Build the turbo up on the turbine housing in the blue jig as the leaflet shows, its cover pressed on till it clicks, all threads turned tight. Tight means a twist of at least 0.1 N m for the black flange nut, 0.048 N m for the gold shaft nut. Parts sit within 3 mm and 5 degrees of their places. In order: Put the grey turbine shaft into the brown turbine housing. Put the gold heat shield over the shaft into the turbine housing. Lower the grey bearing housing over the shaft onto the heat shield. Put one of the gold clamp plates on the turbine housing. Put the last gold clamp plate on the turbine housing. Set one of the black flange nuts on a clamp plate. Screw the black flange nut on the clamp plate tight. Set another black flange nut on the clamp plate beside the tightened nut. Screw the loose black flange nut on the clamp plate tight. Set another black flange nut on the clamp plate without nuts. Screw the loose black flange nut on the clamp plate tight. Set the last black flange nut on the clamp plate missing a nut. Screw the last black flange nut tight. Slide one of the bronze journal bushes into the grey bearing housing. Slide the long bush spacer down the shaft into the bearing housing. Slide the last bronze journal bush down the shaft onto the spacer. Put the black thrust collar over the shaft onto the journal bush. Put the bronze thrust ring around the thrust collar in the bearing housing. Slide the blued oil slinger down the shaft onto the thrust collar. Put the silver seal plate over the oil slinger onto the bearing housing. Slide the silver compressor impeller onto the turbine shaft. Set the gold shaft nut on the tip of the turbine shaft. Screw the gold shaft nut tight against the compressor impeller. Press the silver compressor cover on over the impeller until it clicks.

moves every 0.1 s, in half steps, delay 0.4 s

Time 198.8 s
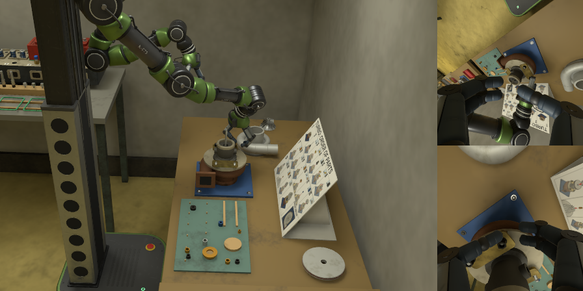C532 R535765678508600496588492452023t500481629i512521631m488521631e474676637 L487715702513580442560540569021t500519629i512482631m488481630e388693721

R518500508
R502500517
R498498521
R499496525t500500501
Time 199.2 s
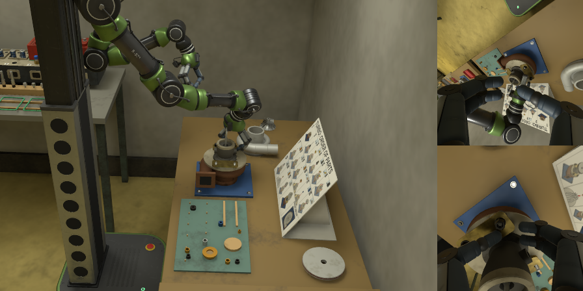C532 R532765671508600497588492452025t500479629i512521631m488521631e467682632 L487714701513580442560540569021t500519629i512482631m488481630e388693721

R509496527
R518496525
R522498515
R522498506t500505499
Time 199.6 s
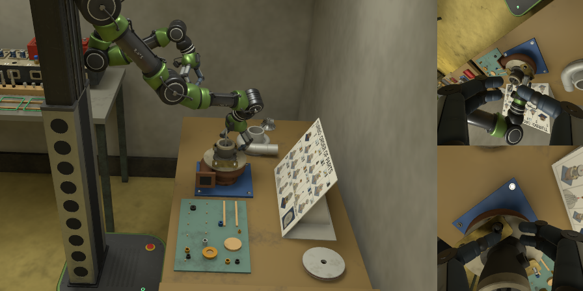C532 R533765672507600497588492453026t500478629i512521631m488521631e469681633 L487714701513581442560540569021t500519629i512482631m488481630e388693721

R515500510t500506498
R504498516
R476500509t500505498
R456498497t500501499
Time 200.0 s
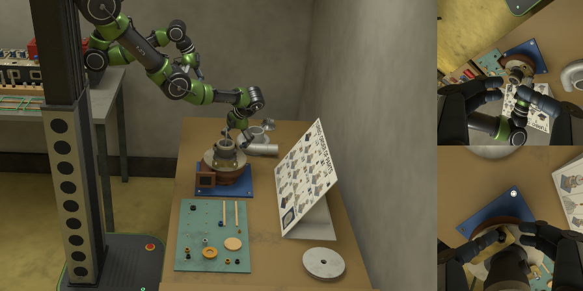C532 R535765677508600497588492453030t500474631i512521631m488521631e472678636 L487714702513580442560540569021t500519629i512482631m488481630e388693721

R457498489t500499500
hold
hold
hold
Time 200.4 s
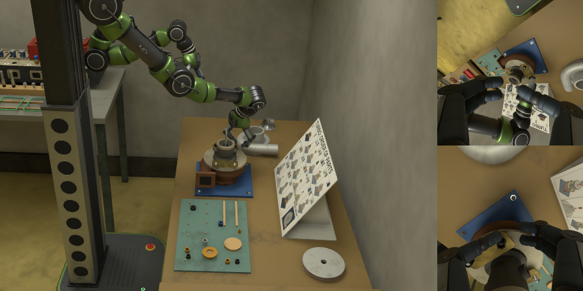C532 R535765678508600496588492452024t500480629i512521631m488521631e474675637 L487715702513580442560540569021t500519629i512482631m488481630e388693721

hold
hold
R497498476
R496498455
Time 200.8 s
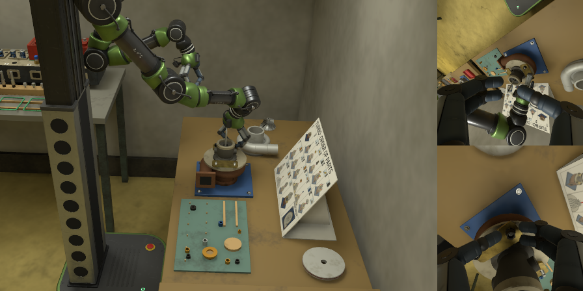C532 R531765677508600497588492452025t500479629i512521631m488521631e468681635 L487714701513580442560540569021t500519629i512482631m488481630e388693721

R509498456
R521498478
R520498501
R507500513
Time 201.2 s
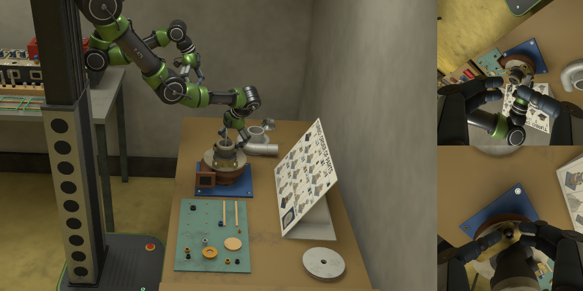C532 R531765676508600497588492452025t500479629i512521631m488521631e468681634 L487714702513580442560540569021t500519629i512482631m488481630e388693721

R499500520
R502498526
R509496527t500499501
R518498525
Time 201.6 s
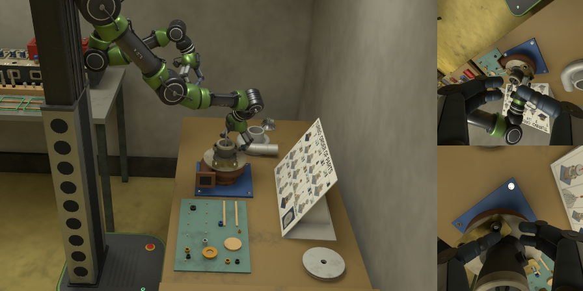C532 R533765671507600497588492452026t500478629i512521631m488521631e469681632 L487714701513581442560540569021t500519629i512482631m488481630e388693721

R522498515
R522498506t500504499
R515498510t500506498
R502498517
